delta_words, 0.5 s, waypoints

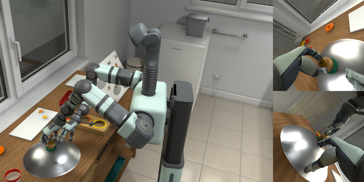R -323 1088 1234, -26 87 -41, -46 -49 -74, 80, tips 13 -7 104, 20 86 105, 5 86 105, -8 33 56. L -378 1016 1143, 0 100 -1, 87 1 49, 34, tips 12 -16 104, 20 -62 105, 5 -64 105, -8 -34 55. Base. Camera 1131, 4 51 86, 100 -7 0

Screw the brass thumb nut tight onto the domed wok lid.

R right 1 down 8 away 1 tipaway 1 tipright 1 close 15t500500500i500500500m500486501r500500500 L down 2 away 2 ccw 18 close 15t500493500i500506500m500508500 B500500500
